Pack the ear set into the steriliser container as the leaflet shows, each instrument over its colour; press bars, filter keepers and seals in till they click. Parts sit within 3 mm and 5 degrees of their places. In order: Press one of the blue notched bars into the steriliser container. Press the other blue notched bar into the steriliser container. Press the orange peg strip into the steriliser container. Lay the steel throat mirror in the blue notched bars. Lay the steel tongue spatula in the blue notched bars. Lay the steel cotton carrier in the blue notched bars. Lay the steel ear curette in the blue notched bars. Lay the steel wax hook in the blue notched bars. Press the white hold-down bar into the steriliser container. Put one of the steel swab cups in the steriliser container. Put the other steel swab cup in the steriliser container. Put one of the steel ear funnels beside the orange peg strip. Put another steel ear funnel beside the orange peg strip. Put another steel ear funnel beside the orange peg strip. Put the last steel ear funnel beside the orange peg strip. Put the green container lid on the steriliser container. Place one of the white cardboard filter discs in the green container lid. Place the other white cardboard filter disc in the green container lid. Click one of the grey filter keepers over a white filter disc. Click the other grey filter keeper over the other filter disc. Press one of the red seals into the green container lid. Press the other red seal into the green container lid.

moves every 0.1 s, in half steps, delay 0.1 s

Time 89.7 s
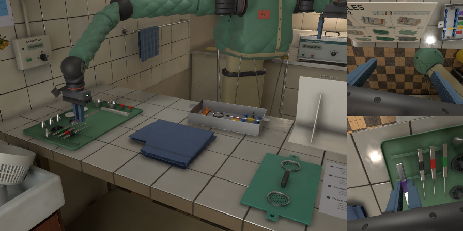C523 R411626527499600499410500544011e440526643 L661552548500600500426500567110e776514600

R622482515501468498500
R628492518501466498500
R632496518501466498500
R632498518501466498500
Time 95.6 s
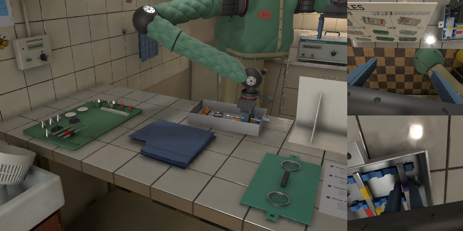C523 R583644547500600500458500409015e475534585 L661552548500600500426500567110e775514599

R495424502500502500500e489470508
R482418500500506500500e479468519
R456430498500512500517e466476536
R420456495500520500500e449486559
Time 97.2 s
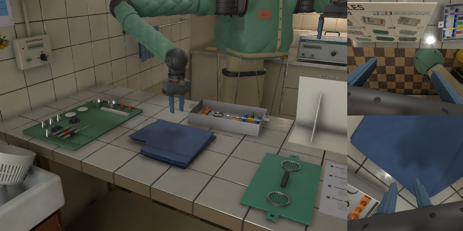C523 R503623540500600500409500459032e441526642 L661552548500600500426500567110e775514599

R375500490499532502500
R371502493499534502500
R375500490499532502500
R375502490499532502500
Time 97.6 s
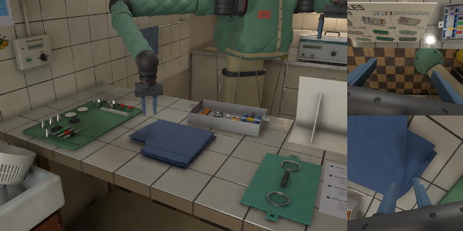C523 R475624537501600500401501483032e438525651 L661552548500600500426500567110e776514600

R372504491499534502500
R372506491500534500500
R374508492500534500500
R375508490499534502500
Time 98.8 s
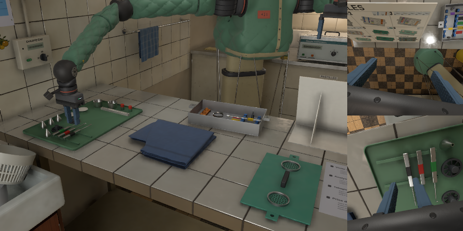C523 R400633530501600500413501548032e441527641 L661552548500600500426500567110e776514600

R497512501
hold
hold
hold
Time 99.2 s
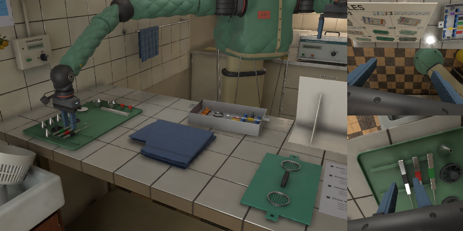C523 R397636529500600500413500550032e442527637 L661552548500600500426500567110e776514600

hold
R503496504
hold
R504496505
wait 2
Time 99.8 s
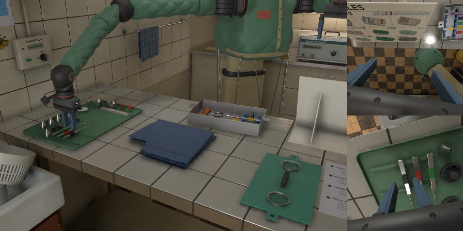C523 R398636530500600500413500550032e442527637 L661552548500600500426500567110e776514600

R503494504
hold
R503494504500500500488
hold
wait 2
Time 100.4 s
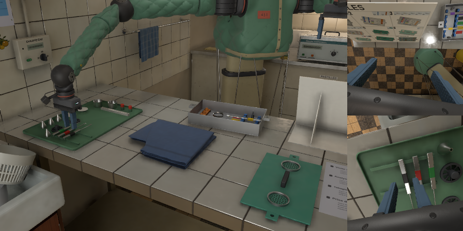C523 R398636530500600500413500550022e442527638 L661552548500600500426500567110e776514600

R503496504
R503502504
R503510504
R503518504
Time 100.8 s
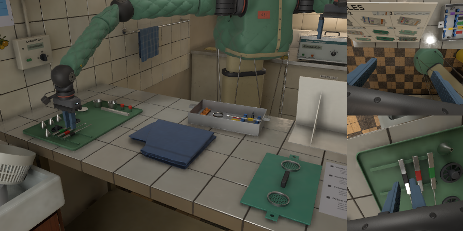C523 R398637530500600500413500550020e442527637 L661552548500600500426500567110e776514600

R503522504
R503524504
R503520504
R503514504
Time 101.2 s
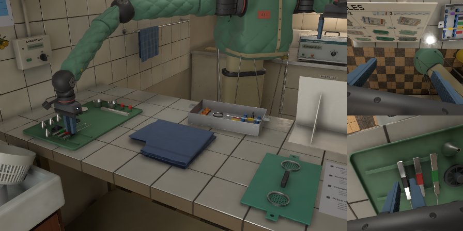C523 R398642530500600500413500550020e443529635 L661552548500600500426500567110e776514600

R503510504
hold
hold
R501494503498500499480
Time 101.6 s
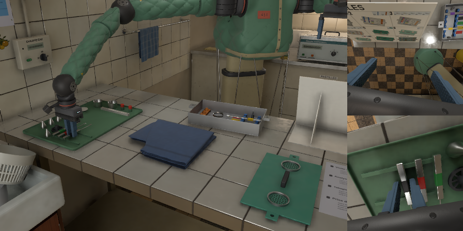C523 R398646530500600500413500550020e444529633 L661552548500600500426500567110e776514600

hold
hold
hold
hold
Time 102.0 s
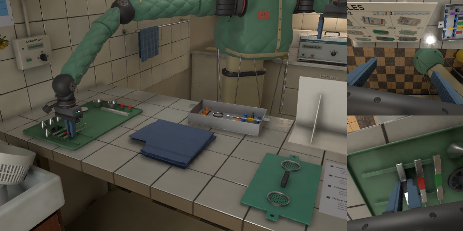C523 R398646530500600500413501550011e444529633 L661552548500600500426500567110e776514600

hold
R503484504
R504470505
R504448505
R508428506502498501500
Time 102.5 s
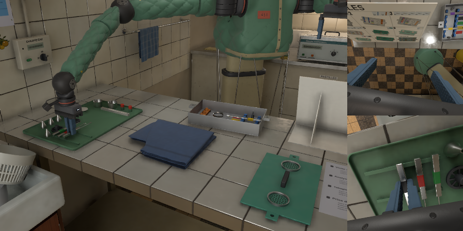C523 R398642530500600499413501550011e443529635 L661552548500600500426500567110e776514600

R521420506502494501500
R541420508500490500500
R571438511500482500500
R598458514500476500500
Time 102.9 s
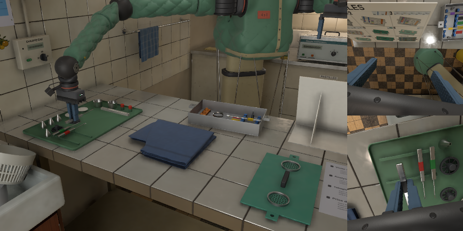C523 R404626531500600500411500545011e440526644 L661552548500600500426500567110e776514600

R617480517501472498500
R628494518501468498500
R630498517501468498500
R632498518501468498500
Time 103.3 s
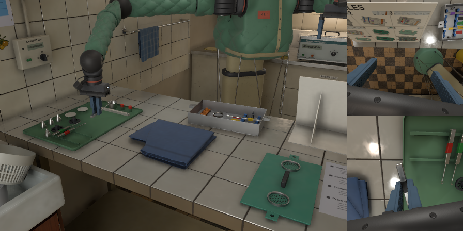C523 R429623534499600499403499524011e438525654 L661552548500600500426500567110e776514600

R632498518501468498500
R634498519501466498500e503506486 Le490504488
R631498520501466498500e504508479
R638498519499466497500
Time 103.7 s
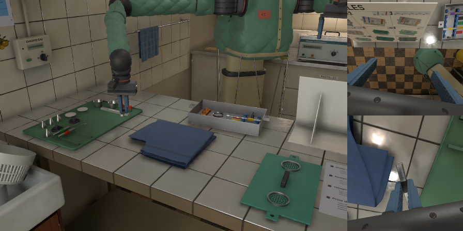C523 R455623537499600500400499502011e437525657 L661552548500600500426500567110e776514600

R637500518500466500500
R630500517501468498500
R630500517501468498500
R628500518500468500500
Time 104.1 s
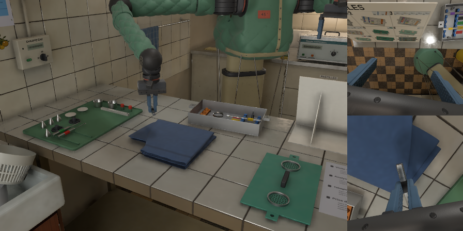C523 R485623541500600500403500476011e438526653 L661552548500600500426500567110e776514600

R628502518500468500500
R628502518501468498500
R628502518501468498500
R630502519500468500500e527502413
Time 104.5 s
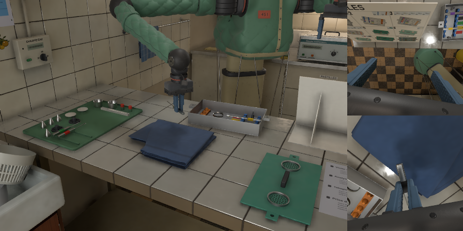C523 R512624544500600500412500453011e441526642 L661552548500600500426500567110e775514599

R630504519500468500500e535500405
R630504517500466500500e540500399
R630508519501466498500e549504395
R628508518501468498500e554506395
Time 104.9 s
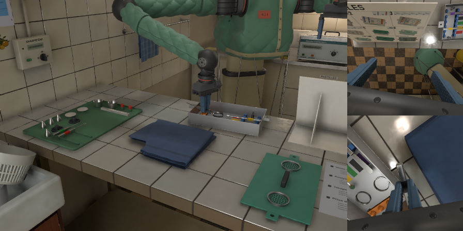C523 R540626547499600500426499433011e447526624 L661552548500600500426500567110e775514599

R628508518500470500500e559508393
R623508518500470500500e569508391
R617506517498470499500
R600506515498474499500
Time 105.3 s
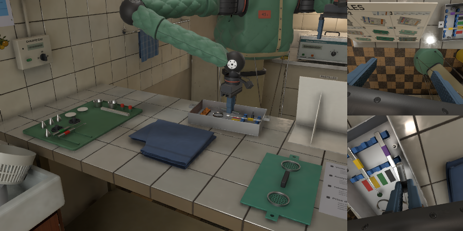C523 R567629551499600500444500417011e459527603 L661552548500600500426500567110e775514599

R582506515500480500500
R564502510501484498500e550504442
R544500507501488498500
R529498506
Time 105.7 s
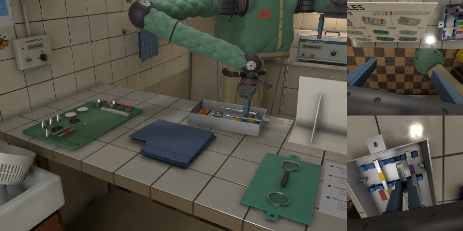C523 R584630553500600500456500410011e470529589 L661552548500600500426500567110e775514599

R513498505500498500500
hold
hold
R501496503
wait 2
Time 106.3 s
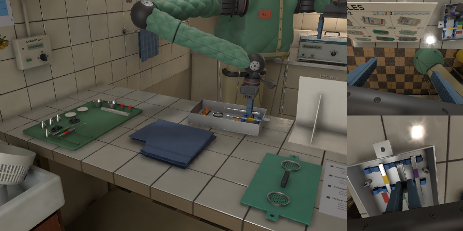C523 R586630553500600500458500409011e473529586 L661552548500600500426500567110e775514599

R499498502
hold
R501496503
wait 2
R501508503
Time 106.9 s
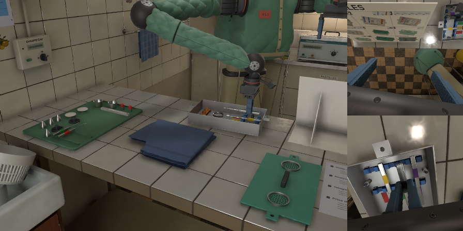C523 R586630553500600500458500409011e473529586 L661552548500600500426500567110e775514599

R501522503
R503538504
R503548504
R501546503
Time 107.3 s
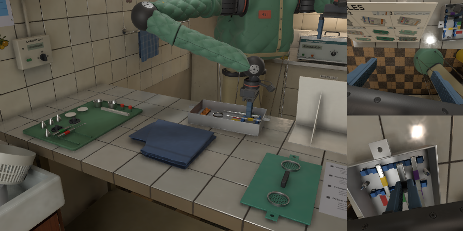C523 R586635553500600500458500409011e474531585 L661552548500600500426500567110e775514599

R501534503
R502522501
R501514503
Re513502488
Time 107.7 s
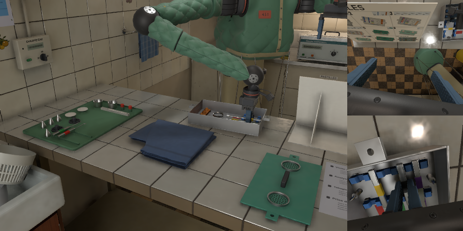C523 R586644553500600500458500409011e476535584 L661552548500600500426500567110e775514599

R503498504
hold
hold
R501498503500500500510
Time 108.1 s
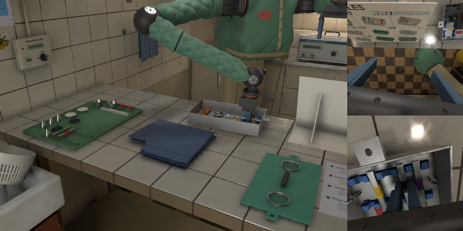C523 R586645553500600500458500409011e476535583 L661552548500600500426500567110e775514599

R501498503500500500505
hold
hold
R501494503
R501486503
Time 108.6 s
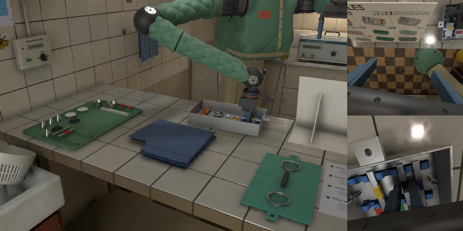C523 R586645553500600500458500409016e476535583 L661552548500600500426500567110e775514599

R501474503
R501452503
R499432502
R490420502499502502500e488466510
